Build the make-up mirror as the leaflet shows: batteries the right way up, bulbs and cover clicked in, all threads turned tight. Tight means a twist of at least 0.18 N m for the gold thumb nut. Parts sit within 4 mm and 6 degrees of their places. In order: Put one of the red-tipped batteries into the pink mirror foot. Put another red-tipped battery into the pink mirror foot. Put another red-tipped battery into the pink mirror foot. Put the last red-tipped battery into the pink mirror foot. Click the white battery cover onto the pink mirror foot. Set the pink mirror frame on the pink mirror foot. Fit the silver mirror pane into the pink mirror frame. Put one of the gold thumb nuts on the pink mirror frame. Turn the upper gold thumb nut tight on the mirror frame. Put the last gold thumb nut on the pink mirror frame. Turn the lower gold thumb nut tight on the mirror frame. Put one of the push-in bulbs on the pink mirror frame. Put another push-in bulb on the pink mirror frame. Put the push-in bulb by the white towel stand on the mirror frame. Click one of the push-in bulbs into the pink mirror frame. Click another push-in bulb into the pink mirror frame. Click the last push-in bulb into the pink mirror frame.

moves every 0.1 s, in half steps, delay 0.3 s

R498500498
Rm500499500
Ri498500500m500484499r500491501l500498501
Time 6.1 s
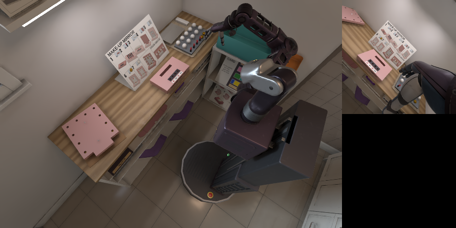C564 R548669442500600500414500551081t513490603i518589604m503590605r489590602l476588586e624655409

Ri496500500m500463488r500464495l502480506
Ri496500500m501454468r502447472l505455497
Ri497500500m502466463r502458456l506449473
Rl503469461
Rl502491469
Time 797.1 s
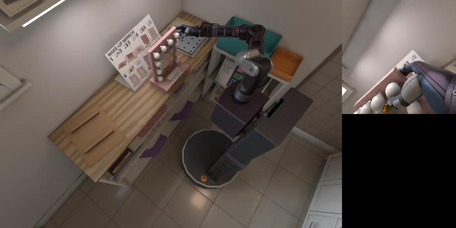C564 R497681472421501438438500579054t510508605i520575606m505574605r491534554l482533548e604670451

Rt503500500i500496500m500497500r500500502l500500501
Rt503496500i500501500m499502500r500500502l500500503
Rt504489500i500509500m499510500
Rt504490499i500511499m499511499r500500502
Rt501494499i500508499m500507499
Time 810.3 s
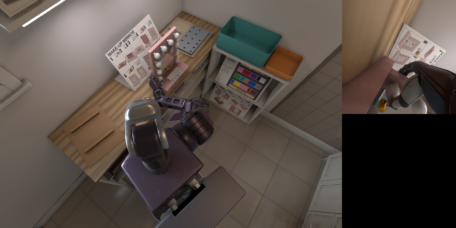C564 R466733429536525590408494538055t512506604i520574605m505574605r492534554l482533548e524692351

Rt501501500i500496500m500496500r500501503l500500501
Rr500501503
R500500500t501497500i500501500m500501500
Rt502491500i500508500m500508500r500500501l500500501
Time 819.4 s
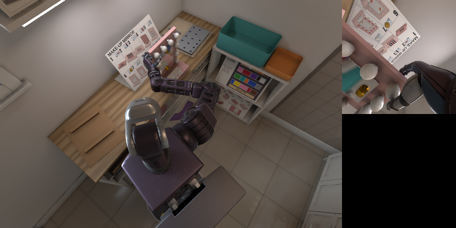C564 R466681430537500593407501537069t509500605i519582606m506582605r491534555l482533550e535675363

hold
R498498496498500502500
R495492490489500509500
R489484485481500514500
R486478481474502520500
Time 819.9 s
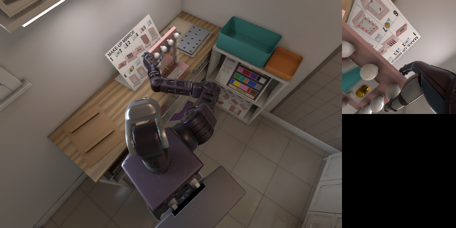C564 R466681430537500593407501537072t512497605i520582606m506581605r491534555l482533550e535675363

R486478481472500522500
R491478487470500522500
R498478496470500522500
R505480508470500522500
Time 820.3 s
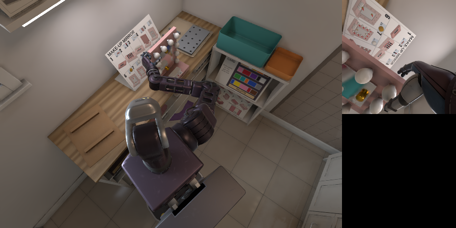C564 R464678427537518591408495538072t512497605i520582606m506581605r491534555l482533550e534674364

R513482517470500522500
R516480519470500522500
R516480519472500524500
R516480521472500524500
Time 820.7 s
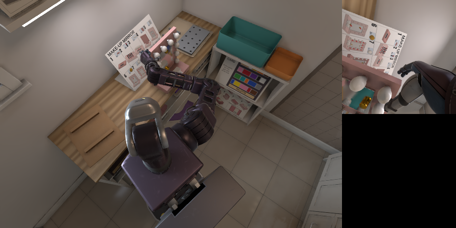C564 R464675427532543584409489540072t512497605i520582606m506581605r491534555l482533550e535670366

R516482521470500522500
R516482521470500522500
R516486521470500522500
R520496524472500522500
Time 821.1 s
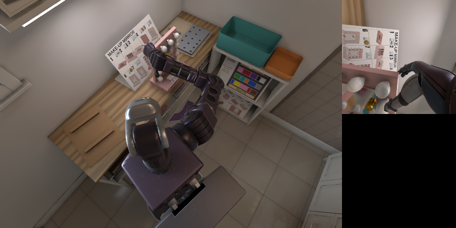C564 R467672432522565573411483543072t512497605i520582606m506581605r491534555l482533550e538665368

R522508528472500522500
R525520532470500522500
R525526534470500522500t500504500i500495500m500494500
R524526530474500520500t500510500i500489500m500489500
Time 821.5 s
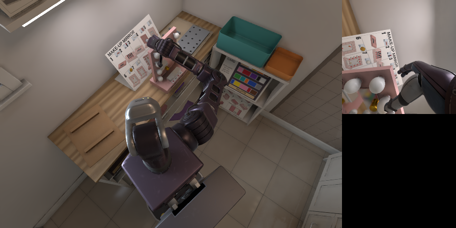C564 R471671436511582556414479547072t512497605i520582606m506581605r491534555l482533550e540661369

R518522524481500516500t500510499m500495500
R511512511489502509500t500502499i500497499m500495500
Rt499504500i499500500m500498500
R500502502500500500500t500519500i499492500m499490499r500500498l500500499
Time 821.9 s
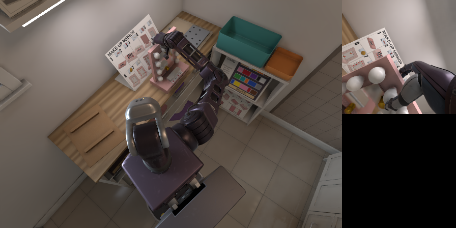C564 R476677443497592538418476552059t513502605i520574606m506574605r491534555l482533550e540660369

Rt502537495i498483499m499483496l500500498
R500502500t503547488i498477497m499477494r500500497l501500498
Rt503544489i498479498m499479494l501501498
Rt502543488i499479497m499477494r500500498l501501498
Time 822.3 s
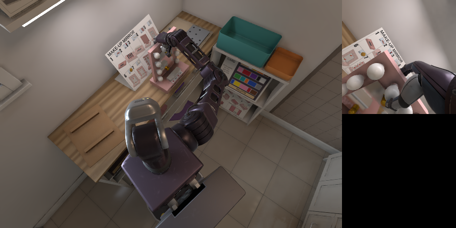C564 R476677444495593535419475553057t513504604i520573605m505573605r491534554l482533549e540660369

Rt501538491i499482498m500480495r500500498l500500498
Rt501533493i500484498m500483496r500500498l500500498
Rt499496500i501506500m500506500r500500504l500499504
Rt499491500i500513500m500513500
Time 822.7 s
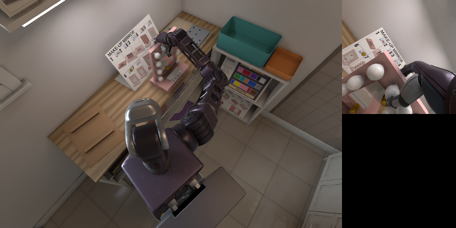C564 R477677443496594534419477553054t513505605i520571605m505571605r492534551l482533545e540660369

Rt499490499i500514499m500514499
Rm500508499
Rt500499500i500500499m500501500
Ri500497501m500497501
Ri500497501
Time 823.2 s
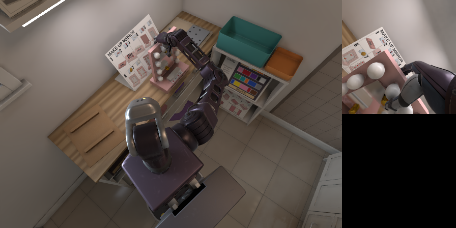C564 R477678444495594535419476553075t512496604i520584605m505584605r492534555l482533550e540661369

hold
R500498500
R511498513
R522498528
